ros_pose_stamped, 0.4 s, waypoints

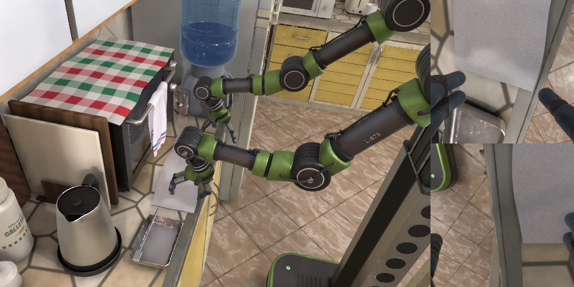R 601 -221 45, 0 0 -100, 100 0 0, 126, tips 0 -75 146, 12 74 147, -12 74 147. L 633 154 80, 33 -4 -94, -94 -14 -32, 78, tips 0 48 146, 12 -47 147, -12 -47 147. Camera 445 925 939, 11 -77 -63, -98 -20 8
right_pose: {position: {x: 0.6006, y: -0.2214, z: 0.0447}, orientation: {x: -0.707, y: -0.707, z: 0.001, w: 0.001}}
right_gripper: {position: 0.1261}
right_thumb: {thumb_x: 0.0000, thumb_y: -0.0748, thumb_z: 0.1456}
right_index: {index_x: 0.0115, index_y: 0.0736, index_z: 0.1468}
right_middle: {middle_x: -0.0115, middle_y: 0.0736, middle_z: 0.1467}
left_pose: {position: {x: 0.6329, y: 0.1542, z: 0.0805}, orientation: {x: -0.740, y: 0.650, z: -0.142, w: 0.094}}
left_gripper: {position: 0.0780}
left_thumb: {thumb_x: 0.0000, thumb_y: 0.0481, thumb_z: 0.1459}
left_index: {index_x: 0.0115, index_y: -0.0470, index_z: 0.1469}
left_middle: {middle_x: -0.0115, middle_y: -0.0470, middle_z: 0.1469}

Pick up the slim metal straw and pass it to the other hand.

right_pose: {position: {x: 0.6000, y: -0.2211, z: 0.0452}, orientation: {x: -0.707, y: -0.707, z: 0.000, w: 0.001}}
left_pose: {position: {x: 0.6225, y: 0.2412, z: 0.1289}, orientation: {x: -0.685, y: 0.664, z: -0.263, w: 0.146}}
left_gripper: {position: 0.0444}
left_thumb: {thumb_x: 0.0000, thumb_y: 0.0296, thumb_z: 0.1459}
left_index: {index_x: 0.0115, index_y: -0.0286, index_z: 0.1469}
left_middle: {middle_x: -0.0115, middle_y: -0.0286, middle_z: 0.1469}
